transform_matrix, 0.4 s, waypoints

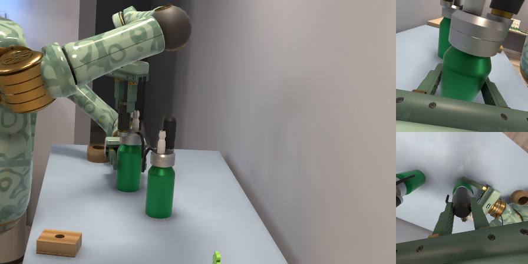R 421 -12 1090, 1 0 -100, -28 96 0, 30. L 444 -15 929, -37 -91 -19, -93 38 0, 65. Base. Camera -405 -1426 1457, 58 77 -25, 81 -58 9
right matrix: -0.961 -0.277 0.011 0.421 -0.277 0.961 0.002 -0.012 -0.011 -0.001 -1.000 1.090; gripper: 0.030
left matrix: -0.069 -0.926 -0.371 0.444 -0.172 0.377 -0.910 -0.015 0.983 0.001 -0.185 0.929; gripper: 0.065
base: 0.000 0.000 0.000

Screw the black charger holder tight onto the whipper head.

right matrix: -0.823 0.568 0.005 0.421 0.568 0.823 0.003 -0.014 -0.003 0.006 -1.000 1.089; gripper: 0.022
left matrix: -0.054 -0.955 -0.291 0.445 -0.179 0.296 -0.938 -0.015 0.982 0.001 -0.187 0.929; gripper: 0.055
